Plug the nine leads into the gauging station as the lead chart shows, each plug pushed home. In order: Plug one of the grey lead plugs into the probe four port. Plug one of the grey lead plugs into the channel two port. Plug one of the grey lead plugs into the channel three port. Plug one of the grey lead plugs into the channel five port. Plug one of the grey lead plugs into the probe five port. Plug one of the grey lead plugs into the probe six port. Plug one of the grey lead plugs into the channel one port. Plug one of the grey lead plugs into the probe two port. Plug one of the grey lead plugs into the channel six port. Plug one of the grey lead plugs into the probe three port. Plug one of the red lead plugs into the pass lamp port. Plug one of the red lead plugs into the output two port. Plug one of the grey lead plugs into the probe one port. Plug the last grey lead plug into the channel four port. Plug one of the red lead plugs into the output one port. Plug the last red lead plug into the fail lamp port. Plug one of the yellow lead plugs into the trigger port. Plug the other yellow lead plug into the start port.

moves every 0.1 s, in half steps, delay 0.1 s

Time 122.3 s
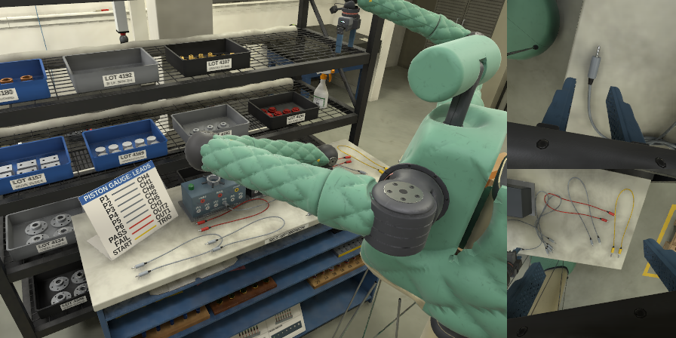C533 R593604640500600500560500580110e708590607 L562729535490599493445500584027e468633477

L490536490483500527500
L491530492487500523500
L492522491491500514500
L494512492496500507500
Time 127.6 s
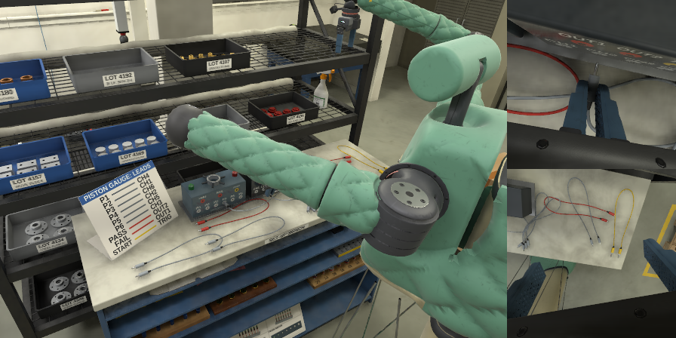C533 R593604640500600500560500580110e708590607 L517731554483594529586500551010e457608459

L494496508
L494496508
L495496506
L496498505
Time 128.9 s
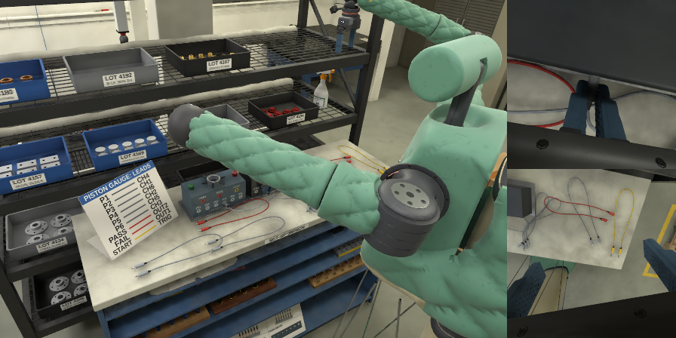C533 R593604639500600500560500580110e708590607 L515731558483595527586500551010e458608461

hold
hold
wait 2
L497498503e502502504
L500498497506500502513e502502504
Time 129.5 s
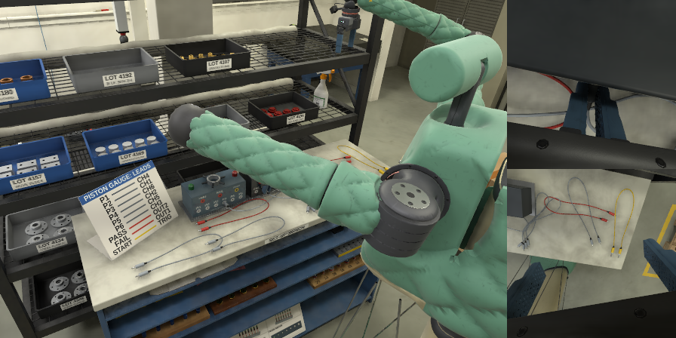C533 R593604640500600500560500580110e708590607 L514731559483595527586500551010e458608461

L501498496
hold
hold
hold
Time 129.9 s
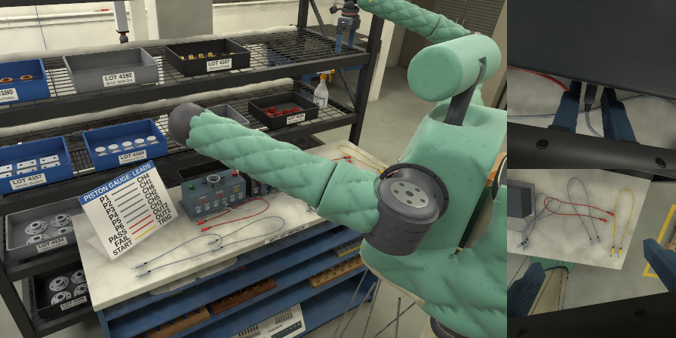C533 R593604640500600500560500580110e708590607 L514731559483594529586500551023e458608461

hold
hold
hold
hold
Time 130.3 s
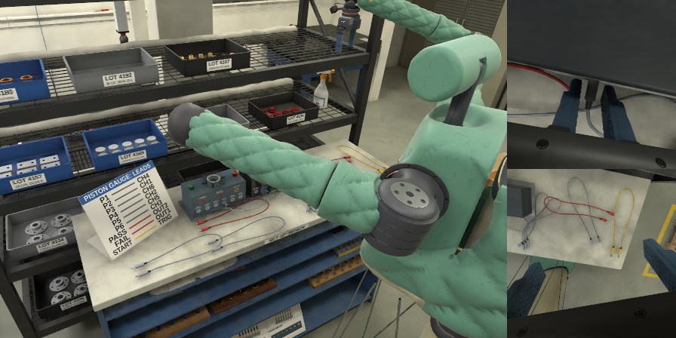C533 R593604640500600500560500580110e708590607 L514731559483594529586500551023e458608461

L504480493
L509462486500498500500
L515448481498480499500
L523446478497460497513
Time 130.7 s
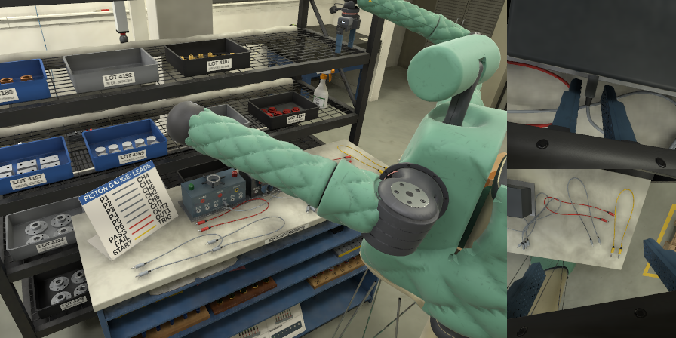C533 R593604640500600500560500580110e708590607 L515727558482594529586500552023e458605460

L535456480495440496500
L541472482495430496500e524508543
L544486484497424495500e526516547
L543492486497422495500
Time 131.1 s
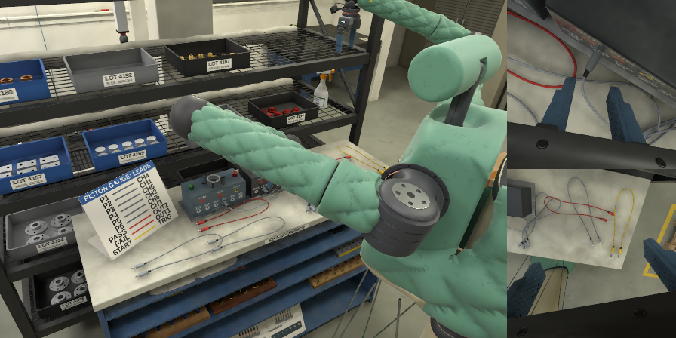C533 R593604640500600500560500580110e708590607 L521719554476595518560500580036e460603463

L538496485498422493500
L537496486498422493500
L536496485499422494500
L539498488501422493500e514534527
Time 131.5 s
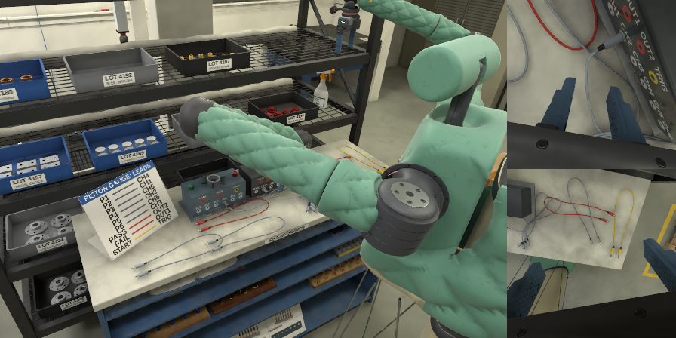C533 R593604640500600500560500580110e708590607 L529718552474597502508500600036e464607470

L537498489502420494500
L535498490502422494500
L536498488504422493500
L533498488505422494500
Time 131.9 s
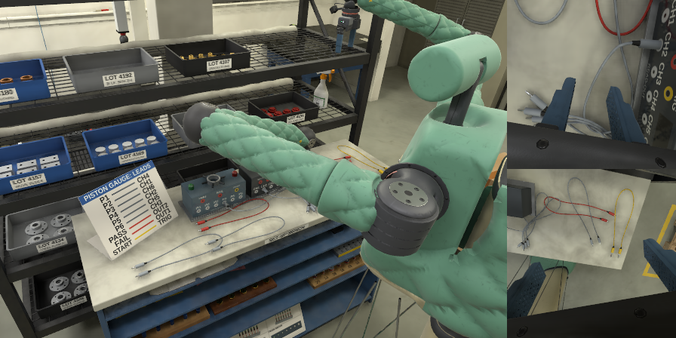C533 R593604640500600500560500580110e708590607 L537718550481598490454500589036e465613473

L536498488507422495500e500530503
L536500488505422497500e500526503
L539500488505420497500e499526502
L537500489507422498500e500528503
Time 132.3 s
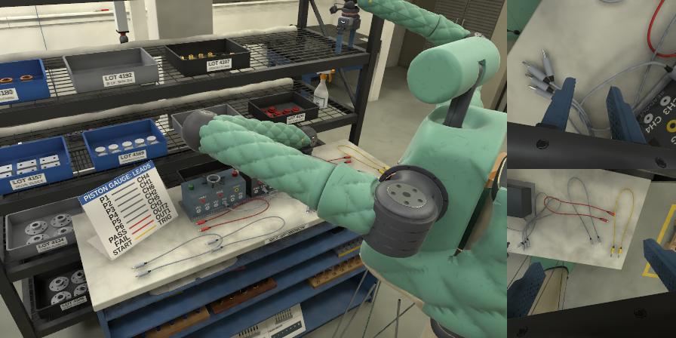C533 R593604640500600500560500580110e708590607 L545719548493599486410500545036e464619472

L540504486507424498500e502526504
L543508486507422498500
L541508487507426501500
L543518486507430501500
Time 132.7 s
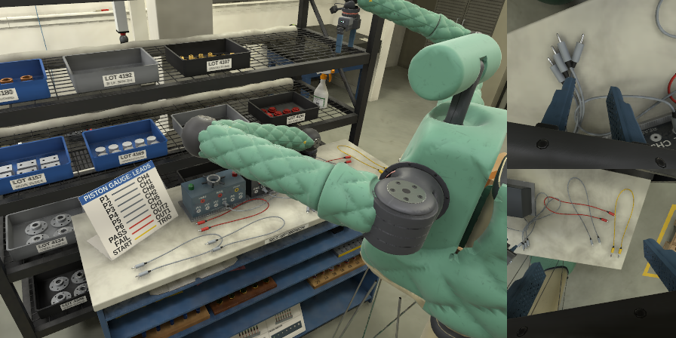C533 R593604640500600500560500580110e708589607 L553720546501599489400500491036e464623472

L535522490506442502500
L525526492504454501500
L514528493503472500500
L507526495
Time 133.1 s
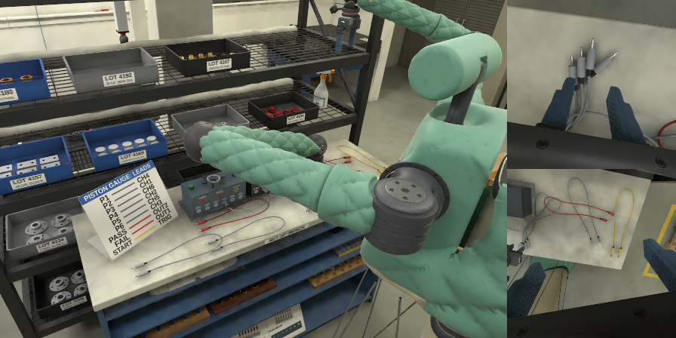C533 R593604640500600500560500580110e708589607 L559724544503600493410500457036e465627473

L500514497500496500500
hold
hold
hold
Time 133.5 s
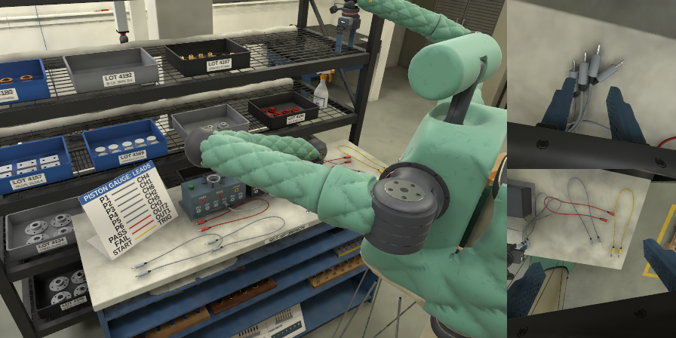C533 R593604640500600500560500580110e708589607 L559728544504600493413500451036e465630473

L510496482497500497481
L518496466491500495500
L524502455486500491500e503518503
L523512457486502491500
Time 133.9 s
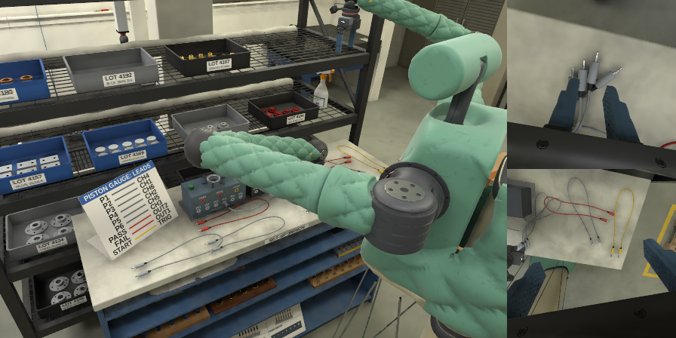C533 R593604640500600500560500580110e708589607 L561728541505599491413500451018e465631473

L521528462488500493500
L514538473491500495500
L508540484494500498500
L505530488
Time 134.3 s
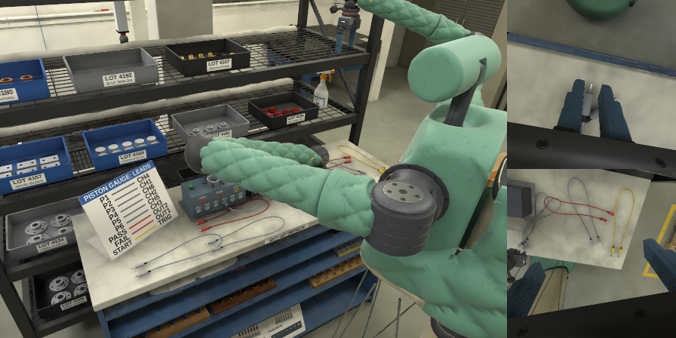C533 R593604640500600500560500580110e708590607 L565733534510598482413500451017e465636472

L504516493
L501506496
L497500503
L494498508
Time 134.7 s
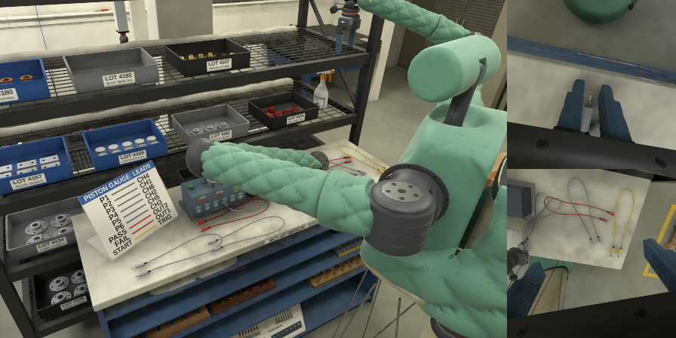C533 R593604640500600500560500580110e708590607 L566738533510598481412500452017e465639473

L490496515
L487496523
L484496526
L485496524
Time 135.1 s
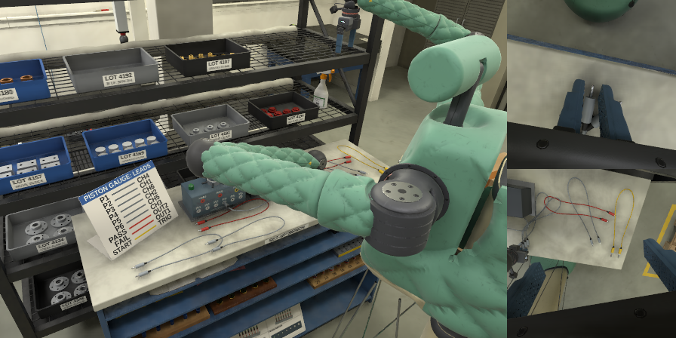C533 R593604640500600500560500580110e708590607 L564738536510598481413500452017e466639473

L489496520
L493496512
L495498506
hold
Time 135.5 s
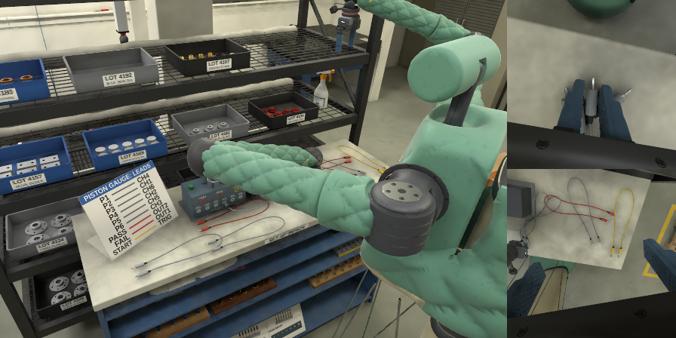C533 R593604640500600500560500580110e708590607 L561738541510598481413500452017e466639474

hold
L501496496500500500483
hold
hold
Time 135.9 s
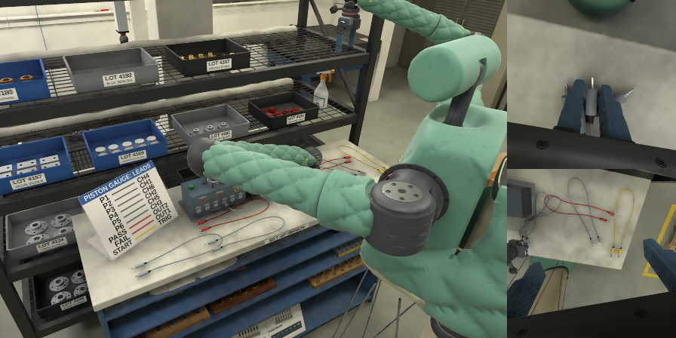C533 R593604640500600500560500580110e708590607 L561738541510598481413500452017e466639474

L501498498
hold
hold
hold
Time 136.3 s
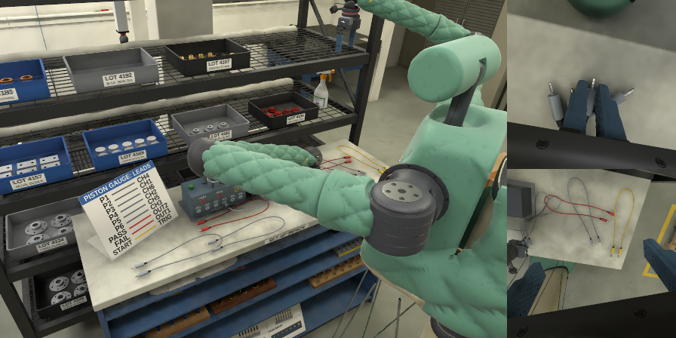C533 R593604640500600500560500580110e708590607 L561738541510598481413500452011e466639474

hold
L500498497502500501510
L500498497502500501506
L500498497500500500500
hold
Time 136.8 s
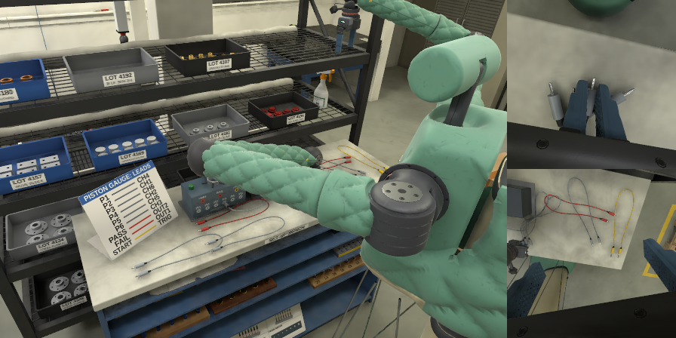C533 R593604640500600500560500580110e708590607 L561738541510598481413500452021e466639474

L499496502
L496496507
L493498512
L491498514
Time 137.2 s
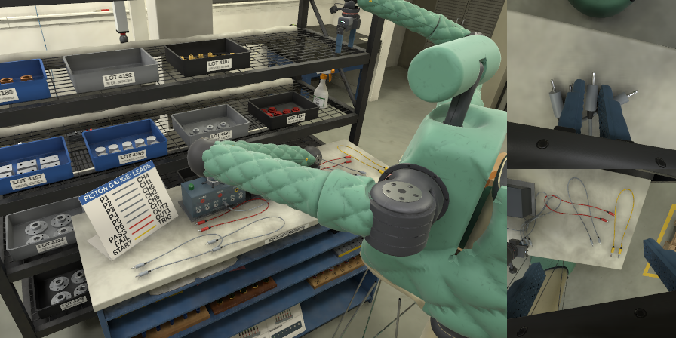C533 R593604640500600500560500580110e708590607 L560738542510598481413500452017e466639474

L492498509
L496498505
hold
hold
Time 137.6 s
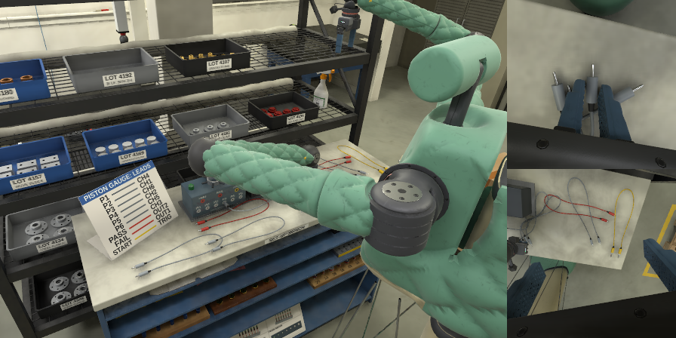C533 R593604640500600500560500580110e708590607 L559738545510598481413500452017e467639474

L501498496500500500483
hold
hold
hold
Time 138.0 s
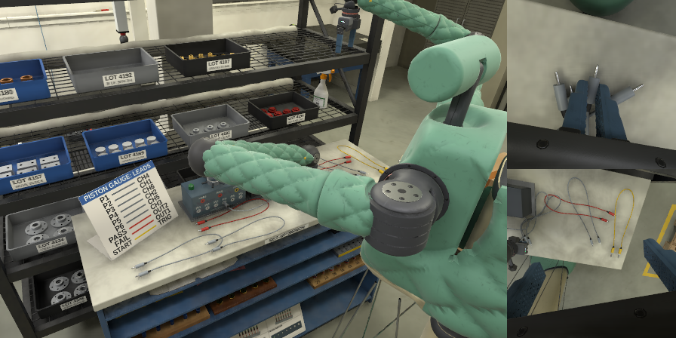C533 R593604640500600500560500580110e708590607 L559738545510598481413500452011e467639474

L501496498
hold
hold
L500498497
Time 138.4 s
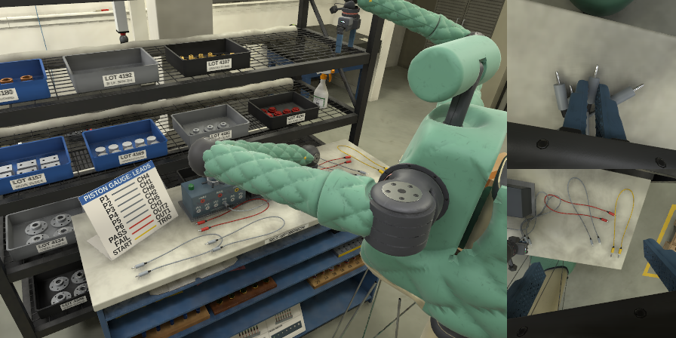C533 R593604640500600500560500580110e708590607 L559738545510598481413500452010e467639475

hold
hold
hold
hold
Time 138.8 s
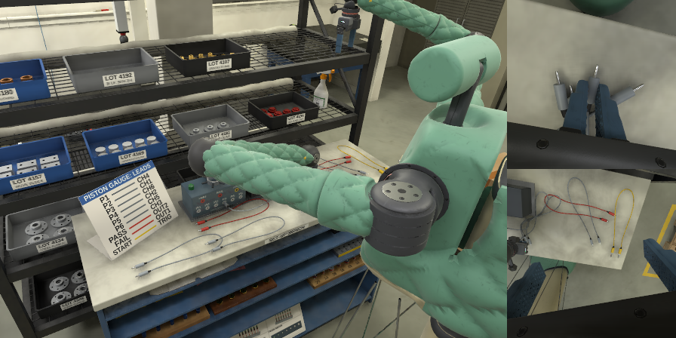C533 R593604640500600500560500580110e708590607 L559738545510598481413500452010e467639474

hold
L501480498
L500460497502504501500
L496446499500524500500
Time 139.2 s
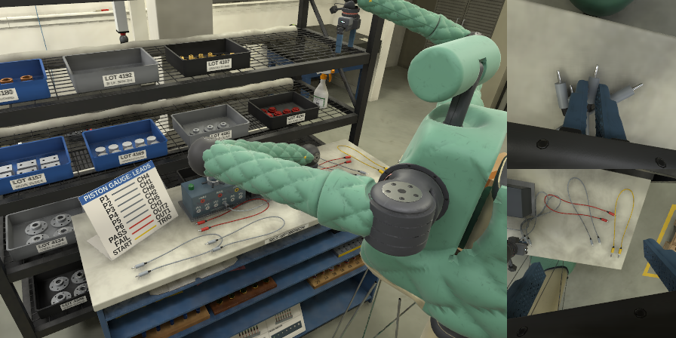C533 R593604640500600500560500580110e708590607 L559735545510598481412500452010e466637474

L492446501498546499500e510462519
L485452503498562499500
L478456505500572500500
L474462507498578499500
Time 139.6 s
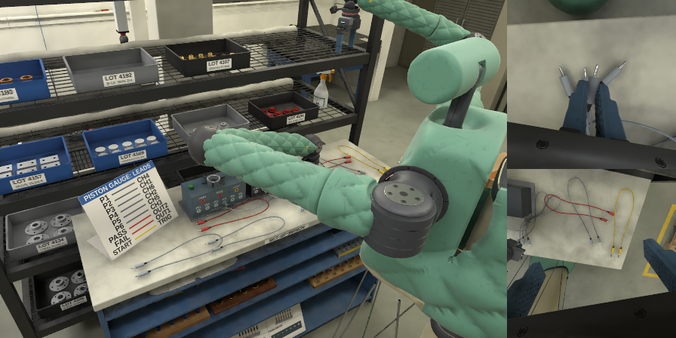C533 R593604640500600500560500580110e708590607 L557726546504598478401500484010e467631476

L472470506497580500500
L471476507499580502500
L470480509499578502500
L470484509499580502500e511472515
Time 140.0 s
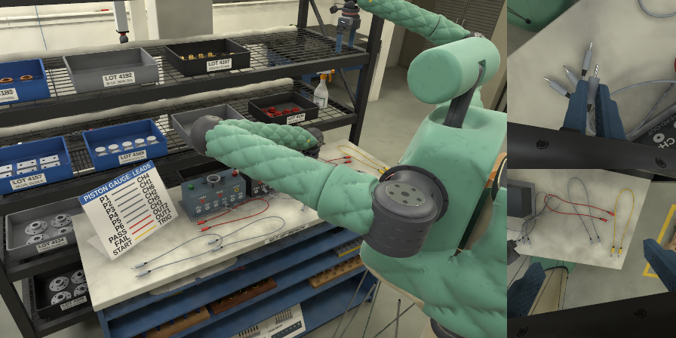C533 R593604640500600500560500580110e708590607 L551721548491597478408500538010e469624478

L470488509499580502500
L470488509499580502500
L469496506499578502500
L468492507500580503500
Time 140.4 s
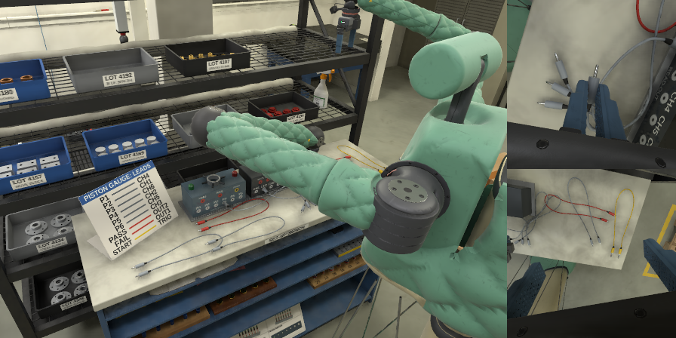C533 R593604640500600500560500580110e708589607 L544719550479597487448501586010e469616479

L468496507502580501500
L470496509502578501500
L468498507499578502500
L467498509500578503500e490478481
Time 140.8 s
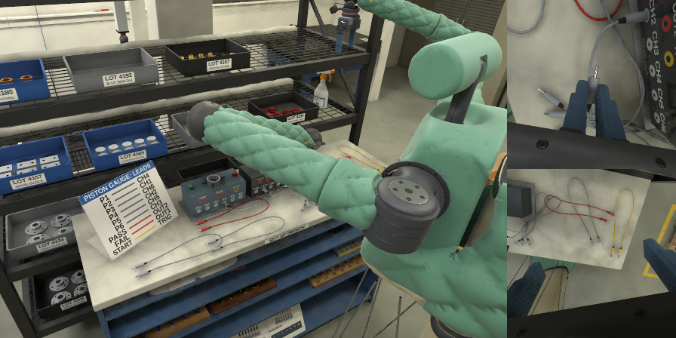C533 R593604640500600500560500580110e708589607 L538719552474597499495500600010e467613476

L465500510502580501500
L465504510502580501500
L465506510500578503500
L467516512502576501500
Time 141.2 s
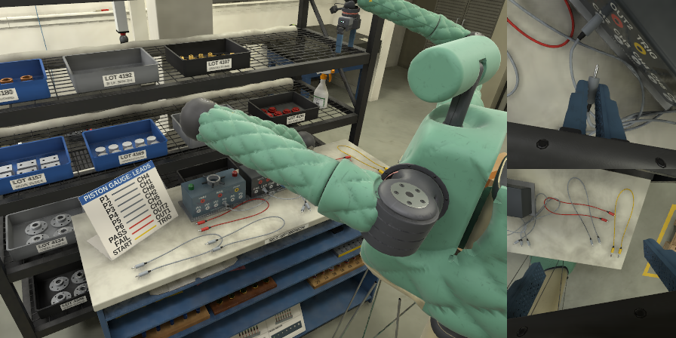C533 R593604640500600500560500580110e708590607 L530720555477596515555500584010e463607469

L473526511502570501500e485508480
L480534512502556501500e494516495
L487538510502540501500
L494534508500522500500
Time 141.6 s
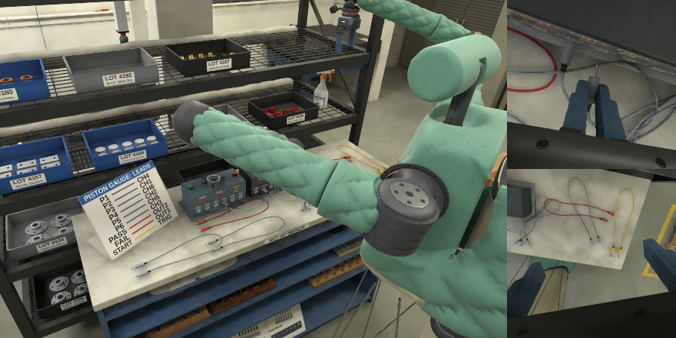C533 R593604640500600500560500580110e708590607 L526726558483596523582500557010e461608465

L495528503
L499512502
L500504497
hold
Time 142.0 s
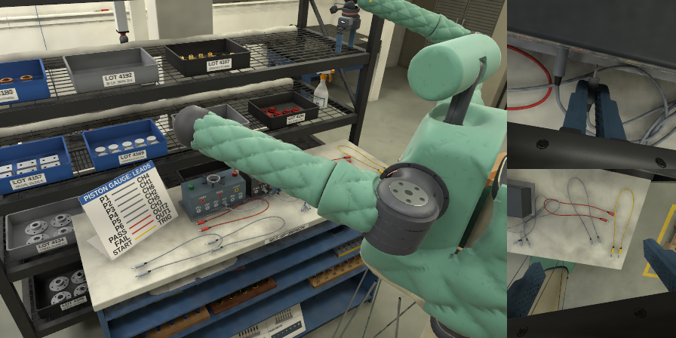C533 R593604640500600500560500580110e708590607 L525731559485596524586500552010e461612466

hold
hold
hold
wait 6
L499496502
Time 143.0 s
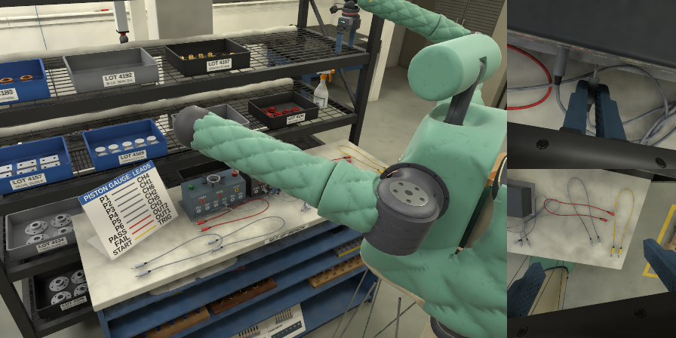C533 R593604640500600500560500580110e708590607 L525731559485596524586500552010e461612466

L496496507
L495496509
L495496506
L495496506
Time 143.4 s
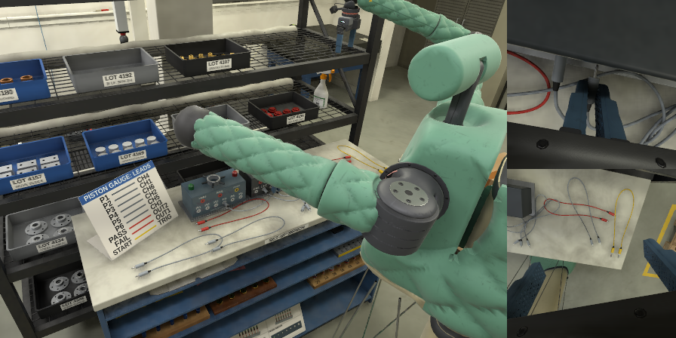C533 R593604640500600500560500580110e708590607 L524731561485596524586501552010e461612466

L495498506
hold
L499498502
hold
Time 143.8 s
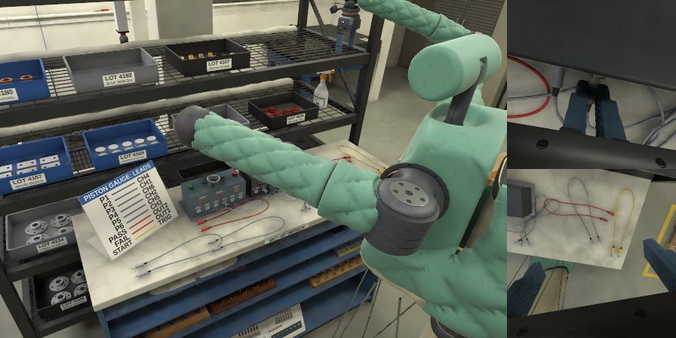C533 R593604640500600500560500580110e708589607 L523731562485596524586501552010e461612466

hold
L495498506
L491498514
L489498517
L488496518
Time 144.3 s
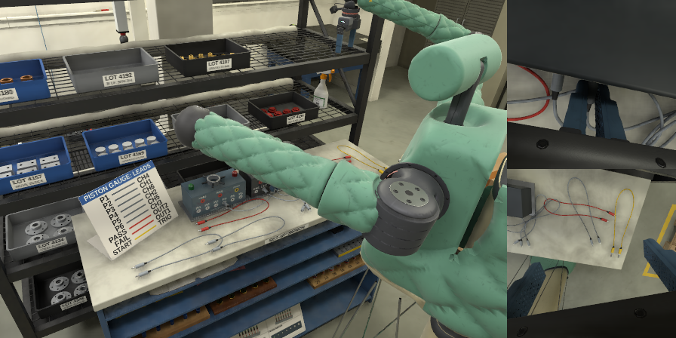C533 R593604640500600500560500580110e708589607 L523731563485596523586501552010e461612467

hold
hold
hold
hold
